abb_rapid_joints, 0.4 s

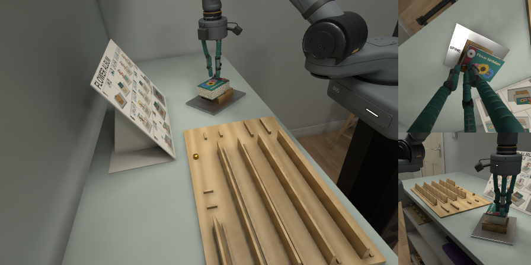R joints 0 61 39 83 -19 68 -93, 419 -376 98, 0 -1 -100, -22 98 -1, 22. Torso joints 747. Camera 606 514 461, -9 -81 -58, -98 17 -9
MoveAbsJ [0.5,61.1,38.6,83.4,-18.5,67.5,-92.9], vmax, fine, tool0;
g_MoveTo 22.4;
Set_torso [747.1];

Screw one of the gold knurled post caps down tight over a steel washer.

MoveAbsJ [4.2,56.9,37.5,85.9,-18.0,66.4,-143.2], vmax, fine, tool0;
